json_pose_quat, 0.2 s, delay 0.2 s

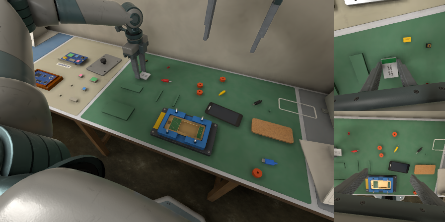R 596 92 279, 0 0 -100, 0 -100 0, 128. L 602 453 20, 0 0 -100, 100 6 0, 45. Base. Camera 121 39 513, 54 30 -79, 48 -88 0
{"right": {"position": [0.596, 0.092, 0.279], "rotation": [0.001, 1.000, 0.000, -0.001], "gripper": 0.128}, "left": {"position": [0.602, 0.453, 0.020], "rotation": [0.001, -0.686, -0.727, 0.000], "gripper": 0.045}, "base": [0.000, 0.000, 0.000]}

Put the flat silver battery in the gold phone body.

{"left": {"position": [0.602, 0.453, 0.046], "rotation": [0.000, -0.686, -0.727, -0.001], "gripper": 0.042}}
